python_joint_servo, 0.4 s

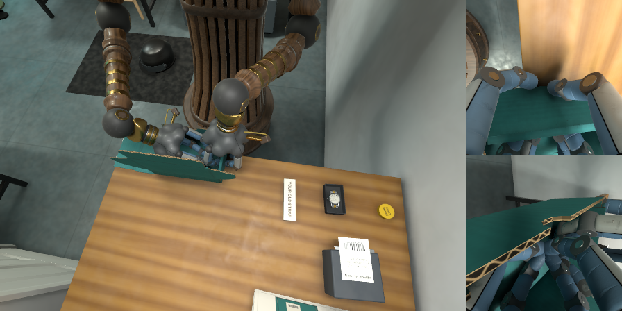R joints 37 18 -61 85 66 -74 -28, 611 74 822, -2 80 -59, 69 44 57, 1, tips 0 -11 176, 10 0 175, 1 10 175, -8 0 175. L joints 50 16 -71 106 18 -101 -107, 609 130 825, 15 -10 -98, 68 73 3, 19, tips 0 20 176, 30 4 176, -3 -19 171, -23 -1 174. Torso joints 442. Base. Camera 881 234 1531, -38 -10 -92, -17 98 -4
right.servo_j([0.654, 0.323, -1.073, 1.487, 1.160, -1.298, -0.490])
right.gripper.move(0.001)
right.move_thumb(0.000, -0.011, 0.176)
right.move_index(0.010, 0.000, 0.175)
right.move_middle(0.001, 0.010, 0.175)
right.move_ring(-0.008, 0.000, 0.175)
left.servo_j([0.872, 0.286, -1.231, 1.851, 0.315, -1.756, -1.870])
left.gripper.move(0.019)
left.move_thumb(0.000, 0.020, 0.176)
left.move_index(0.030, 0.004, 0.176)
left.move_middle(-0.003, -0.019, 0.171)
left.move_ring(-0.023, -0.001, 0.174)
torso.move(0.442)
base.move(0.000, 0.000, 0.000)

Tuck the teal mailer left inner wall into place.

right.servo_j([0.647, 0.325, -1.070, 1.478, 1.175, -1.298, -0.492])
right.gripper.move(0.000)
right.move_thumb(0.000, 0.003, 0.167)
right.move_index(-0.010, 0.000, 0.162)
right.move_middle(0.000, -0.010, 0.162)
right.move_ring(0.011, 0.000, 0.162)
left.servo_j([0.868, 0.294, -1.216, 1.866, 0.347, -1.771, -1.874])
left.gripper.move(0.029)
left.move_index(0.028, 0.003, 0.176)
left.move_middle(0.005, -0.031, 0.175)
